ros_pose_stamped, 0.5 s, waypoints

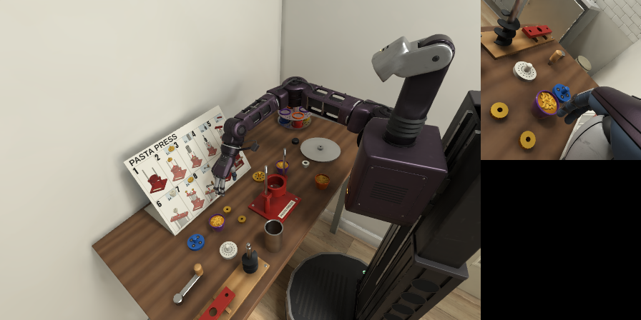R 496 53 109, -1 0 -100, 15 99 0, 68, tips 13 -1 105, 20 80 105, 5 79 105, -8 33 55, -18 33 50. Base. Camera 163 557 739, 36 -67 -65, -91 -42 -8
pose: {position: {x: 0.4959, y: 0.0528, z: 0.1091}, orientation: {x: -0.074, y: -0.997, z: 0.001, w: 0.003}}
gripper: {position: 0.0679}
thumb: {thumb_x: 0.0126, thumb_y: -0.0010, thumb_z: 0.1046}
index: {index_x: 0.0202, index_y: 0.0795, index_z: 0.1054}
middle: {middle_x: 0.0053, middle_y: 0.0794, middle_z: 0.1055}
ring: {ring_x: -0.0079, ring_y: 0.0333, ring_z: 0.0551}
little: {little_x: -0.0177, little_y: 0.0326, little_z: 0.0499}
base: {forward: 0.0000, left: 0.0000, turn_left: 0.000}

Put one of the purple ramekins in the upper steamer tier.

pose: {position: {x: 0.4964, y: 0.1520, z: 0.0816}, orientation: {x: -0.069, y: -0.998, z: -0.003, w: -0.002}}
gripper: {position: 0.0675}
index: {index_x: 0.0202, index_y: 0.0791, index_z: 0.1054}
middle: {middle_x: 0.0052, middle_y: 0.0791, middle_z: 0.1054}
little: {little_x: -0.0173, little_y: 0.0327, little_z: 0.0493}
base: {forward: -0.0001, left: 0.0002, turn_left: 0.000}
